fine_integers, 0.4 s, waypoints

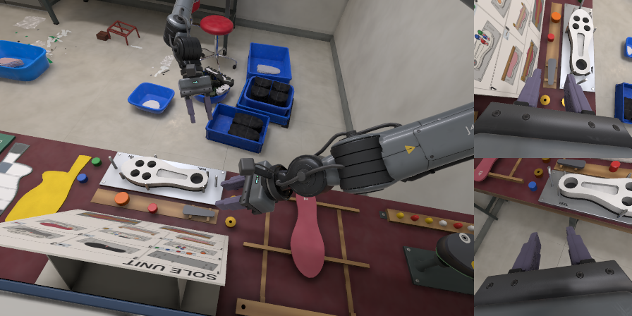R 279 10 108, 25 68 -69, 94 -34 0, 45. L 408 291 167, 44 -54 -72, -78 -62 0, 40. Base. Camera 580 458 646, -44 -39 -81, -76 64 10
27930,1001,10785,-20782,-14529,-8843,4489,40777,29072,16677,23819,-11478,9671,4017,0,0,0

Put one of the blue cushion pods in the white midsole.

29539,15134,9400,-20625,-14480,-9082,4489,40753,29037,16698,23829,-11492,9660,3952,-3,0,-3
